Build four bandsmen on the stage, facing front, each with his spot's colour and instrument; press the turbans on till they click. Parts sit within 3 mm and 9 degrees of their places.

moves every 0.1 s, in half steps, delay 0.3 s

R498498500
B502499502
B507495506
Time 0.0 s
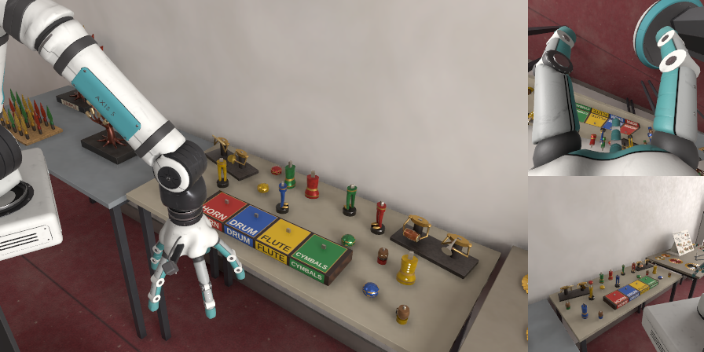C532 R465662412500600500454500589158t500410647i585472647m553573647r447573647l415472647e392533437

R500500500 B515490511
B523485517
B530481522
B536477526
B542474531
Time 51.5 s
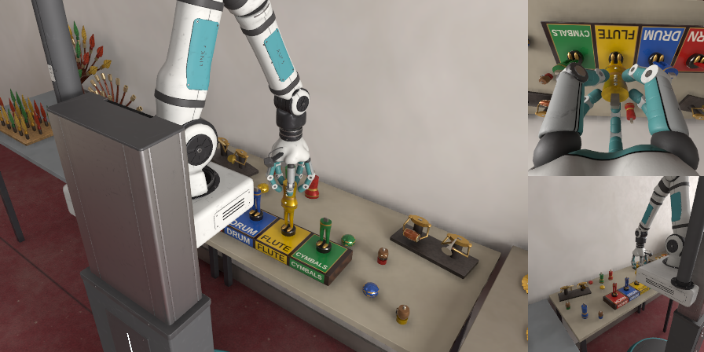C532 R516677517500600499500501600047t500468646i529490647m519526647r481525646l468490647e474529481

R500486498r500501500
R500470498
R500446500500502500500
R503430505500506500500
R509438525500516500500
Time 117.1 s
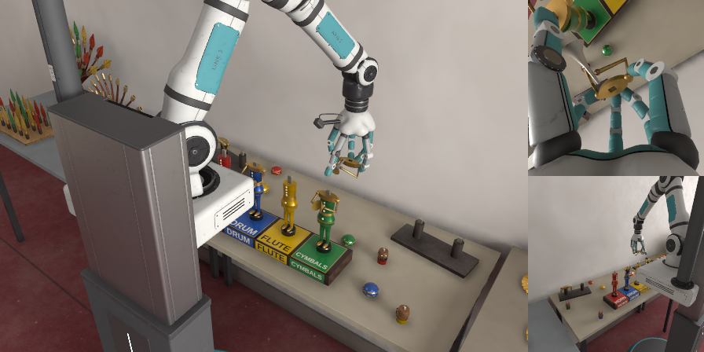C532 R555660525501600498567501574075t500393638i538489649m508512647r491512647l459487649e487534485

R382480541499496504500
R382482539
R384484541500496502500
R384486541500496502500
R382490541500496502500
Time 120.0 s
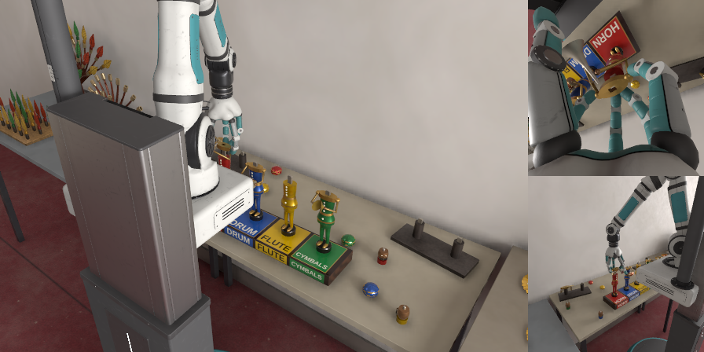C532 R469665555500600496560503580075t500393638i538489649m508512647r491512647l459487649e459529488

R500516498
R500514498
R501512496
R501508496
R500504498
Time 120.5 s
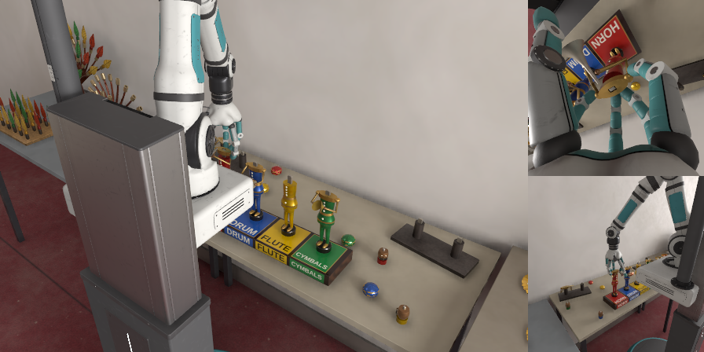C532 R469670555501600496560503580075t500393638i538489649m508512647r491512647l459487649e460530492

hold
hold
hold
Ri511497500m501498499r501499500l490497500
Rl489496500
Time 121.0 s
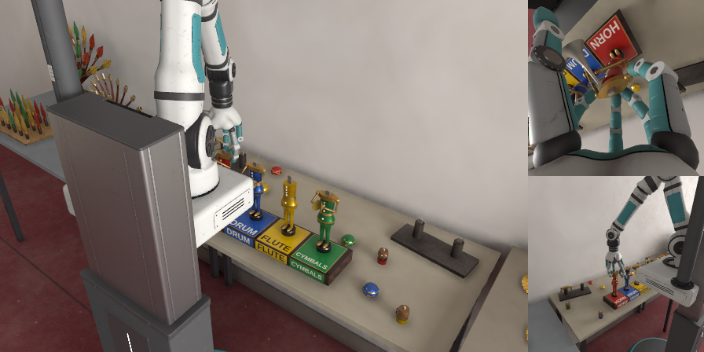C532 R469672555501600496560503580075t500393638i538489649m508512647r491512647l459487649e460530493

Ri511496500r502498500l489496500
R500500498r501499500l496499500
Ri500499500m500501501l502501500
Ri498501500r499501500
R501498496i497501500l503501500
Rr498502499
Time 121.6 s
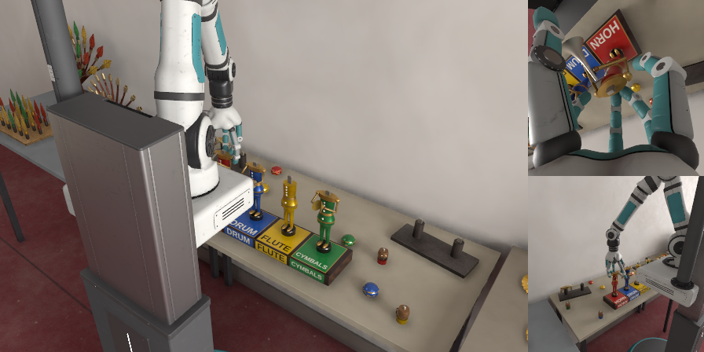C532 R469672555501600496560503580073t500393638i549485649m509510646r492511647l449484649e460530494

Rr499500500
hold
hold
R502486500r501499500
R503470505
R503452513i500500499l501500499
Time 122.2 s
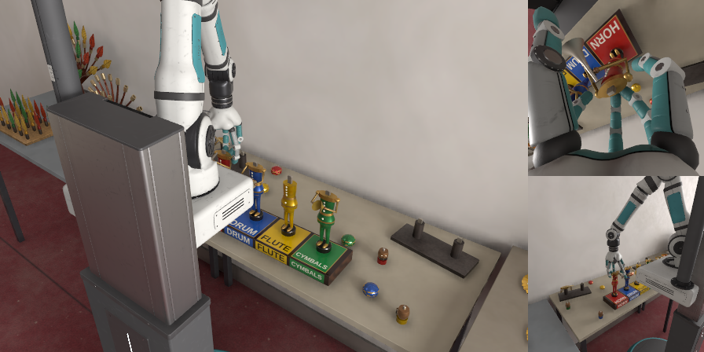C532 R469672555501600496560503580075t500393638i547486649m509512647r491512647l452485649e460530493

R501444525i501499499l500500498
R495456558500504500500i502499499
R492476590500508500500i502499499
R489492610502508500500i501499499l499499499
R490502617502508498500
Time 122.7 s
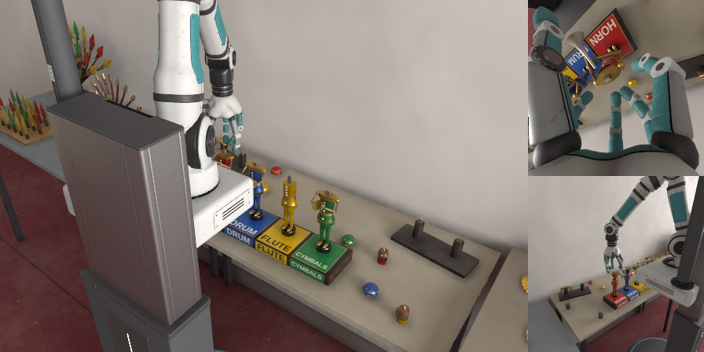C532 R469663558501600496560503580074t500393638i547485648m509512647r492511647l453485649e460529489

R490510617502510498500
R490514615504510501500
R488520614504508501500
R489526612504508501500
R489534610504510501500
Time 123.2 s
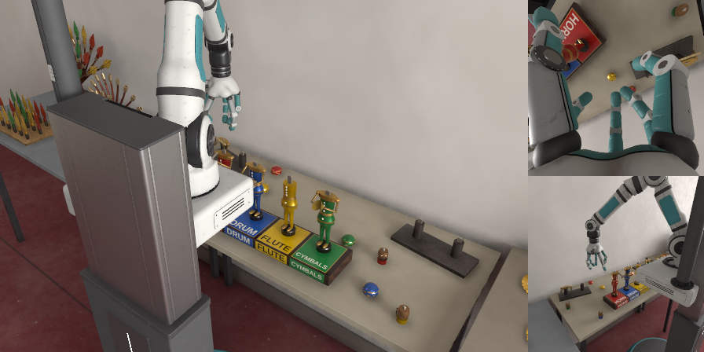C532 R466661588501600496567502575074t500393638i548484647m509512647r492511647l452484647e460537509

R492542609504510501500
R491552603504508501500
R490562596504508499500
R492576582504510499500
R493586566504508501500
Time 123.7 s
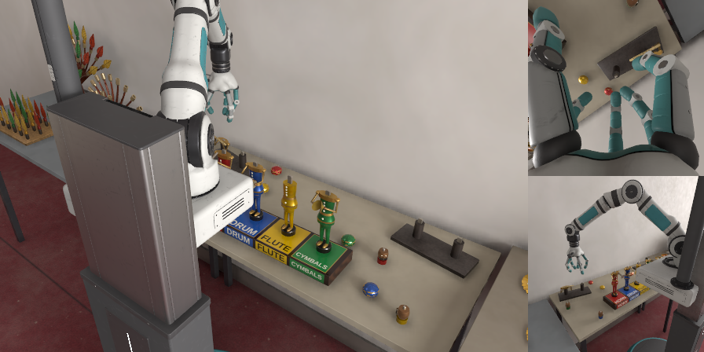C532 R463670620500600497573502568074t500393638i548484647m509512647r492511647l451484647e459557533

R497582542504506501500
R499570522
R500548508
R500530500
R501512496
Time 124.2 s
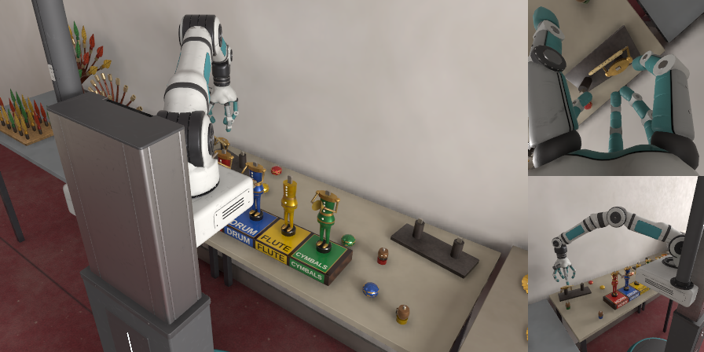C532 R461691641500600499578501563074t500393638i548484647m509512647r492511647l451484647e459585549

R501502496
hold
hold
R504506499
R506516499
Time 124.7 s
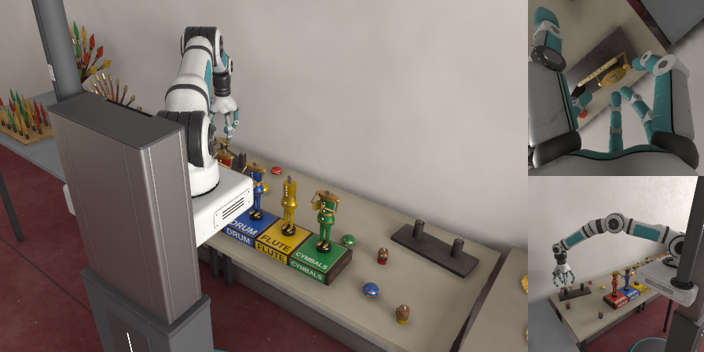C532 R461699643500600500578500562074t500393638i548484647m509512647r492511647l451484647e459591551

R506524499
R504526501
R500524498502498500500
R499518496
R499510496
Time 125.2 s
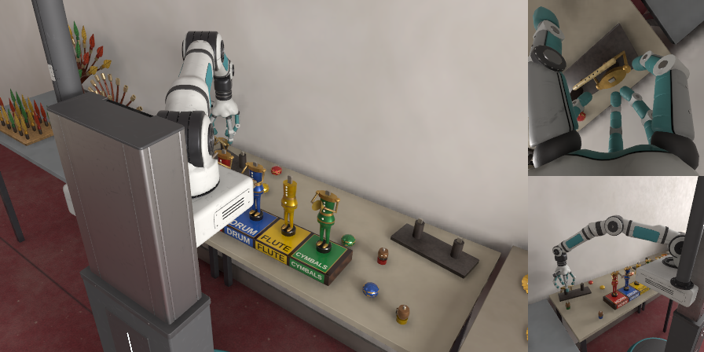C532 R462703643500600500578500562074t500393638i548484647m509512647r492511647l451484647e459595552

R497506493
hold
hold
hold
hold
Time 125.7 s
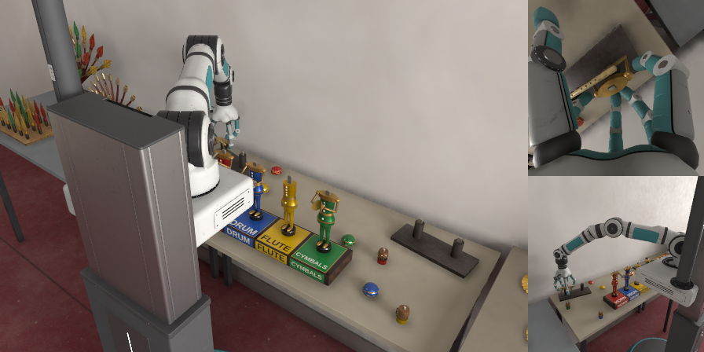C532 R462708643500600500578500563074t500393638i548484647m509512647r492511647l451484647e459597552

hold
R499496496
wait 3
Rt500515507i492503501l508502501
Rt500518509
Rt500518508i491503501l508503501
Rt500516505i490503500l509503500
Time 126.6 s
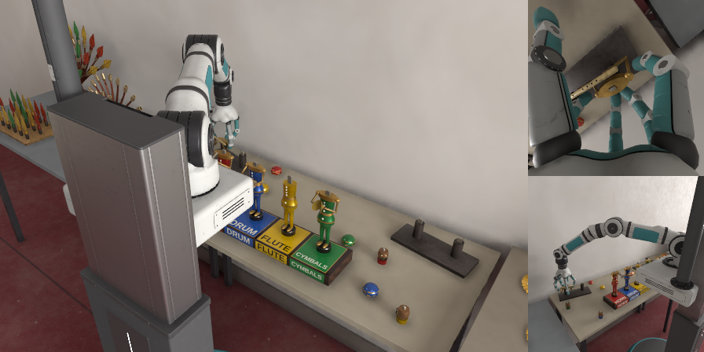C532 R461708643500600500578500563074t500393638i548484647m509512647r492511647l451484647e459597552

Rt500512503i489503499l510503500
Rt500510501i489503498l510503499
Rt500509500i490503498l510503499
Rt500509500l510503498
Rt500510499m500499499r500500499
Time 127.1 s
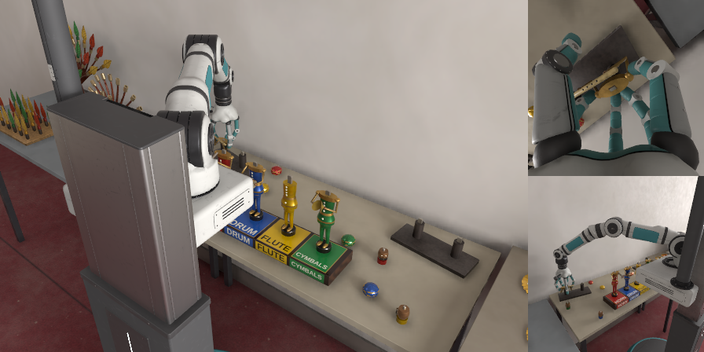C532 R461708643500600500578500563057t500419649i540487649m509512647r492511647l460487649e459597552

Rt500510499m499499499
Rt500510498m499499498r500499498
hold
hold
R500492498
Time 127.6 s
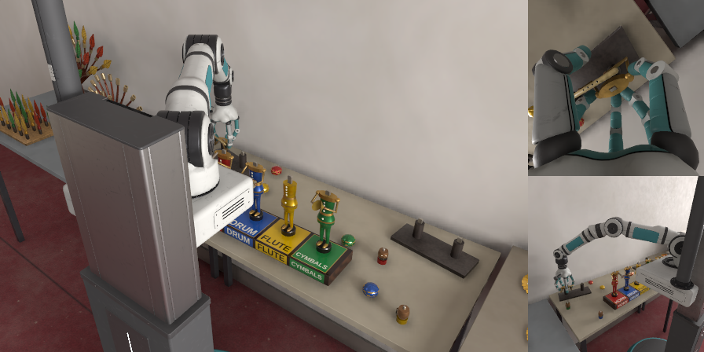C532 R461708643500600500578500563047t500435648i539488649m509512647r492512647l460488649e459597552

R500486498
R501480496
R501474496
R500474498
R500480498
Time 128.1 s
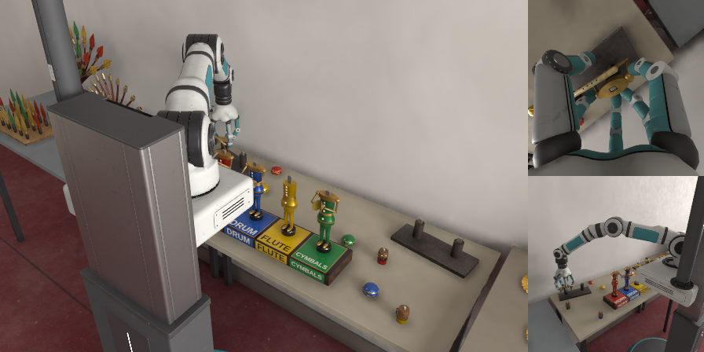C532 R461707643500600500578500563043t500441647i539488649m508512646r491512646l460488649e459596552

R501488496
hold
hold
hold
R501484496
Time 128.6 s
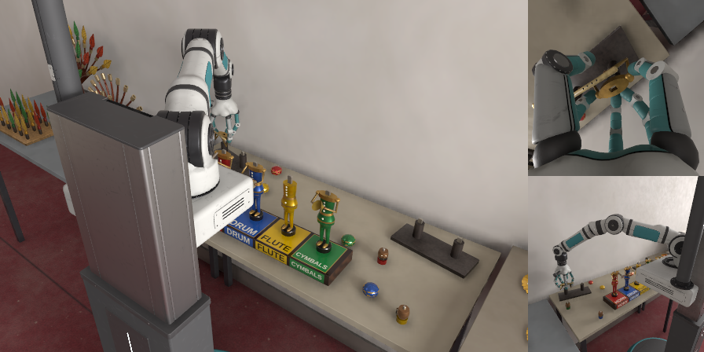C532 R462702643500600500578500563043t500441647i539488649m508512646r491512646l460488649e459593551

R502468490
R510446474
R518430455500498500500
R530424433500496502500
R537428416498496502500
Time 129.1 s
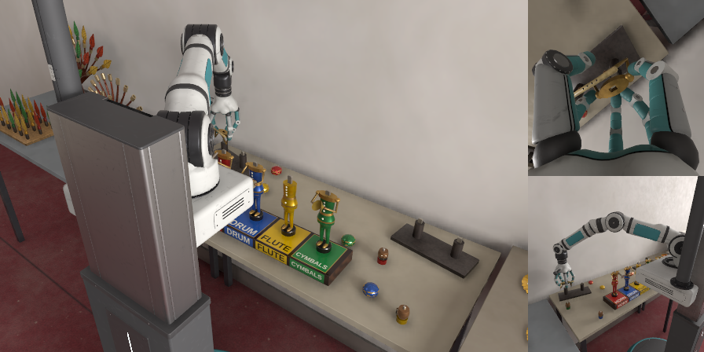C532 R462698642500600500578500563043t500441647i539488649m508512646r491512646l460488649e459590550

R542434407498494502500
R543442401498494500500
R543448399496494499500
R544450397496492501500
R546454396498492502500
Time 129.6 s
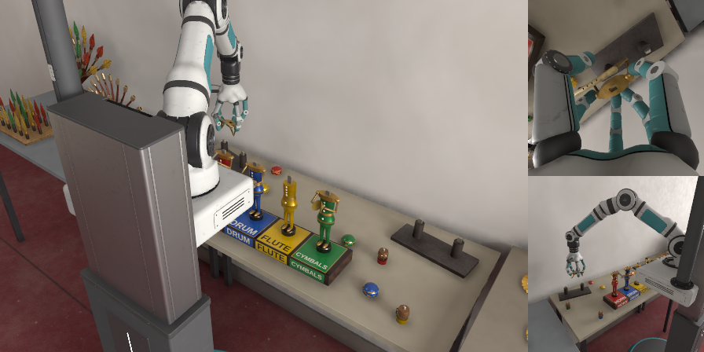C532 R471679621499600500575501566043t500441647i539488649m508512646r491512646l460488649e463563537

R547458394498494500500
R547460394496494499500
R547462394496494501500
R549466394498494502500
R549470392498494500500
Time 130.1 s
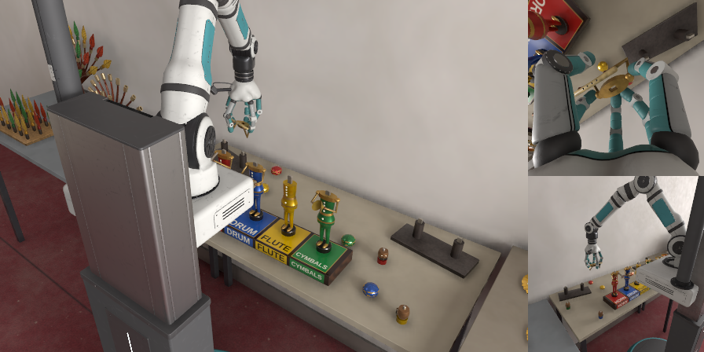C532 R484667592499600499570502571043t500441647i539488649m508512646r491512646l460488649e467543516

R549472392496494499500
R549476392496494501500
R550480390496494501500
R550482388498494500500
R550486390498494500500
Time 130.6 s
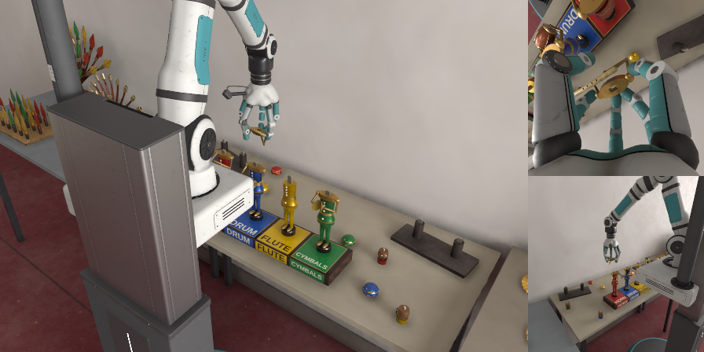C532 R497658563498600497566503575043t500441647i539488649m508512646r491512646l460488649e468531494

R550492390496494501500
R549504394496494501500
R544518403498494500500
R536528424
R525534446
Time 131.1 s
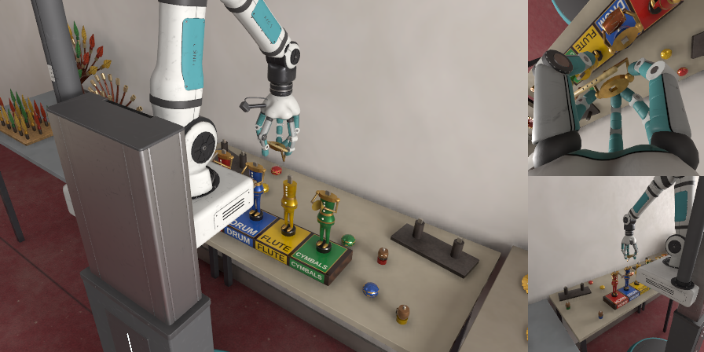C532 R510655533497600495562505579043t500441647i539488649m508512646r491512646l460488649e465527476

R515532471
R507524489
R502512498
hold
hold
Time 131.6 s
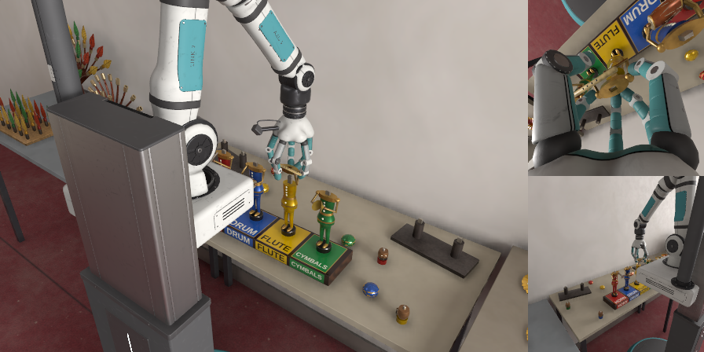C532 R517663518497600495560506580043t500441647i539488649m508512646r491512646l460488649e466527474

hold
hold
hold
R500500500
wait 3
R502500498
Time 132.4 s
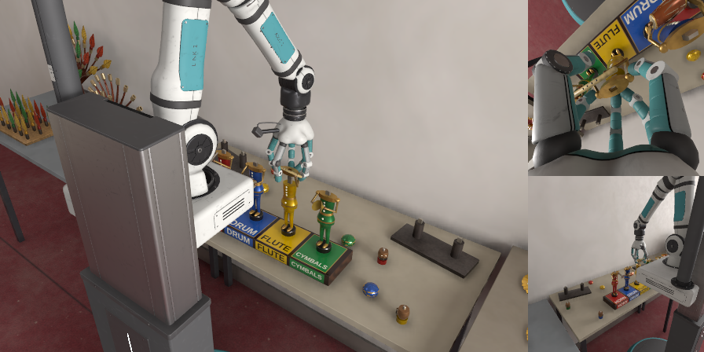C532 R517665518497600495560506580043t500441647i539488649m508512646r491512646l460488649e468527475

R502504500498500500500
R500510500
R500514498
R501516496
R500514498
R500514498
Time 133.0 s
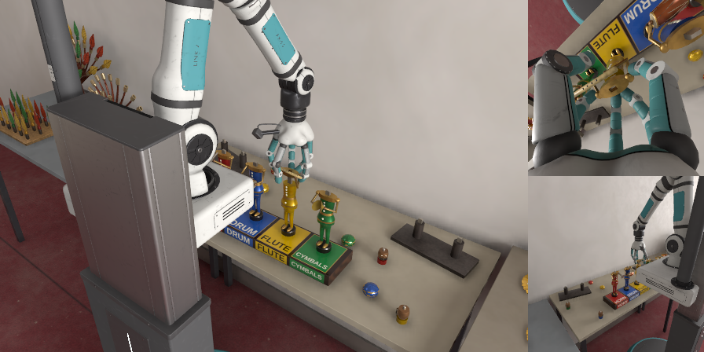C532 R517666519498600494560506580043t500441647i539488649m508512646r491512646l460488649e469527477

R498514498
R498512498
R500508498
R500504498
hold
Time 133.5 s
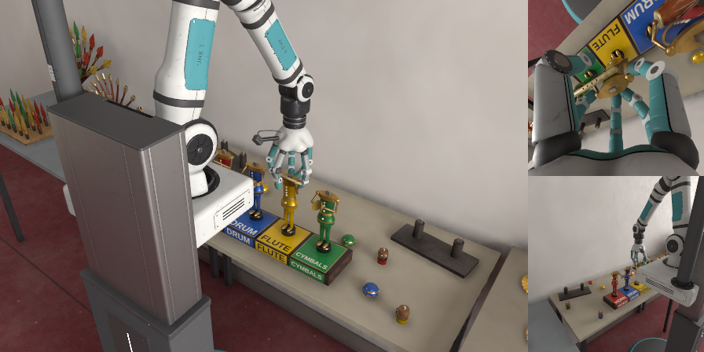C532 R517671518498600494560507580043t500441647i539488649m508512646r491512646l460488649e472528479

R500500498
hold
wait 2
Ri511497500m500499502r501498501l490497500
Rm499497501r503495500l489496500
Ri511496500m499496500r503494499l489496500
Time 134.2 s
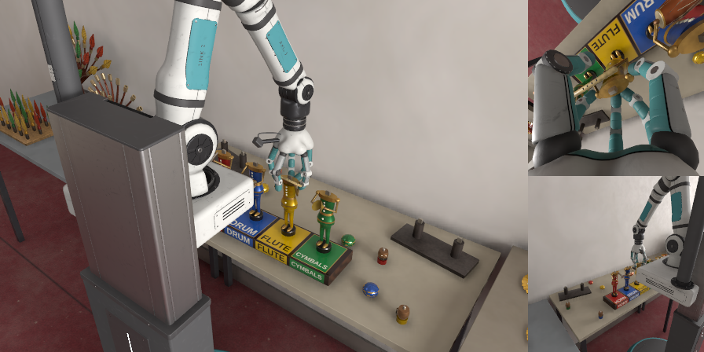C532 R517672518498600494560506580043t500441647i539488649m508512646r491512646l460488649e473529480

Rm500499500r501499500l496499500
Ri500499499m500501500r499502501l501500499
Rm500502500l502500499
Ri498500498r499502500l501500498
hold
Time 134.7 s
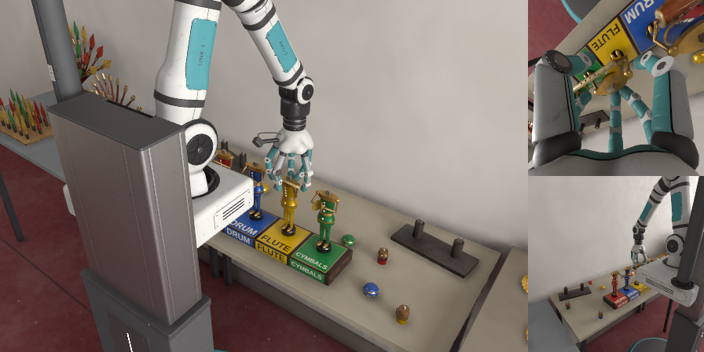C532 R517672518498600494560506580039t500441647i550484649m508510647r493509646l450484649e473529480

Ri500500499l500500499
hold
hold
R502484500t500503499i496501499m511515499r489516500l505501499
R504466501t500507499i493502499l508502499
R513446489500502500500t500510500i490503500m509513500l510503499
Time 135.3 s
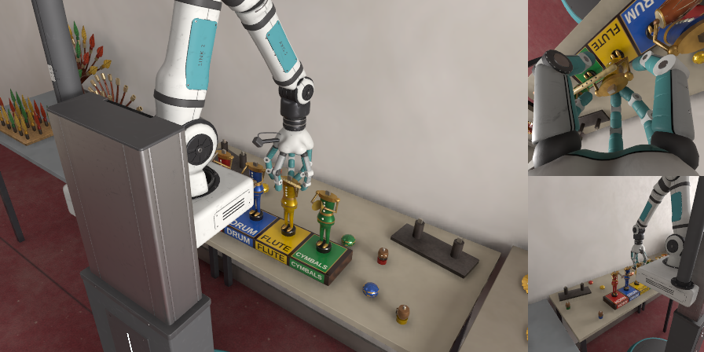C532 R517672518498600494560506580042t500441647i548484647m508511647r492511646l452485647e473529480

R523434472500506500500t500511500i489504500l511504500
R537442455500514498500t500511500i489504500l510503500
R551460440500520498500t500511500i495502500m501501500l504501500
R562484426500526498500t500511500i496501500l504501500
R570504416500532498500t500501500i496501499m498497499r502497499l504502499
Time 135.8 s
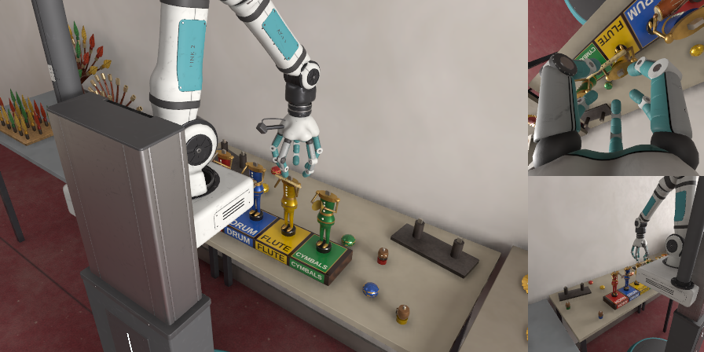C532 R521659515498600494563506578058t500453646i537488647m519526646r481526646l464488647e466527474

R576520409500534498500t500508497i483505494m491487494r509487494l517506494
R579530407501534496500t500502500i499500500m501501500r499500500l501500500
R577540407501536496500t500503501l496499502
R576544409500536498500t500500501i502499501m502502501r498502501l497499501
R576550411498536498500i504499501m502503501r498503501l496499501
